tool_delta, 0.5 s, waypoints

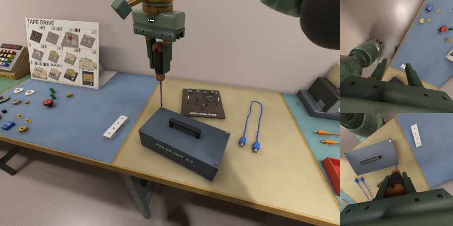R -27 171 370, -1 100 0, -84 -1 54, 32. L -361 131 235, 1 100 -1, 0 1 100, 50. Base. Head 0 43. Camera 1254, 0 68 73, 100 0 0

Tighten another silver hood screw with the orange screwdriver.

R501500507500500500468 L500500500 B500500500
